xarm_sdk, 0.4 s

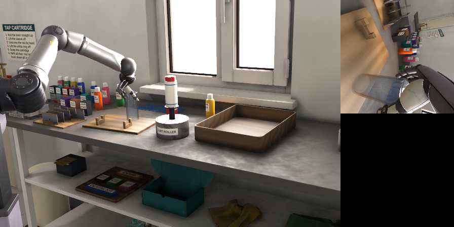R 520 -464 107, 32 -40 -86, 78 62 0, 70, tips 12 -2 105, 17 80 105, 3 81 105, -11 81 102. Base. Camera -1156 -516 509, 96 -7 -28, -8 -100 -4
arm.set_servo_cartesian([520.3, -464.4, 106.7, 179.9, 30.6, 128.4])
arm.set_gripper_position(741)
arm.move_thumb(12.3, -2.4, 104.6)
arm.move_index(17.5, 80.2, 105.2)
arm.move_middle(3.2, 80.8, 105.2)
arm.move_ring(-10.6, 80.6, 102.4)
base.move(0.0, 0.0, 0.0)

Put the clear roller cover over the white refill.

arm.set_servo_cartesian([520.3, -464.7, 106.7, 179.9, 30.6, 128.4])
arm.set_gripper_position(628)
arm.move_thumb(12.4, 3.3, 104.6)
arm.move_index(17.5, 73.1, 105.2)
arm.move_middle(3.2, 74.2, 105.2)
arm.move_ring(-10.6, 75.4, 102.4)
base.move(-0.1, -0.2, 0.0)
